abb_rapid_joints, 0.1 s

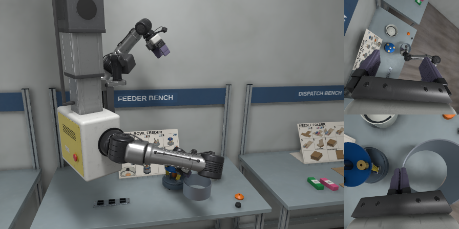R joints 78 46 -105 123 33 -70 -94, 489 -169 154, 57 5 -82, 10 -99 1, 2. L joints 135 18 -71 70 105 -100 51, 470 45 803, 50 -32 -80, -27 -94 20, 94. Torso joints 447. Base. Camera -470 -1156 922, 62 73 -29, 77 -64 2
T_ROB_R: MoveAbsJ [78.1,45.9,-105.0,123.3,33.4,-70.0,-93.7], vmax, fine, tool0;
T_ROB_R: g_MoveTo 1.6;
T_ROB_L: MoveAbsJ [134.8,18.0,-71.4,69.7,104.9,-99.8,51.0], vmax, fine, tool0;
T_ROB_L: g_MoveTo 94.0;
Set_torso [446.8];
Set_base [0.0,0.0,0.0];

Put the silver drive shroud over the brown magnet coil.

T_ROB_R: MoveAbsJ [78.4,45.6,-105.0,123.6,33.4,-70.6,-93.8], vmax, fine, tool0;
T_ROB_R: g_MoveTo 0.0;
